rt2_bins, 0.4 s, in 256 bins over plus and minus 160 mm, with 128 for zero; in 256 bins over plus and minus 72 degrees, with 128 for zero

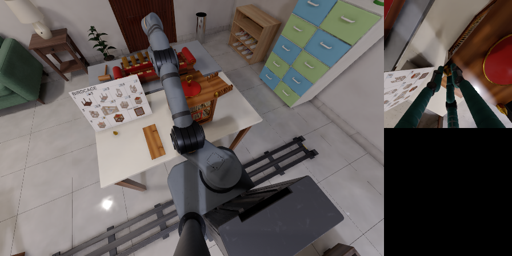R 695 26 285, 0 1 -100, -14 -99 -1, 23. Base. Camera 0 142 873, 45 -20 -87, -41 -91 0

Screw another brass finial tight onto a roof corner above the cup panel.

0 128 128 128 127 128 93 228 128 128 128
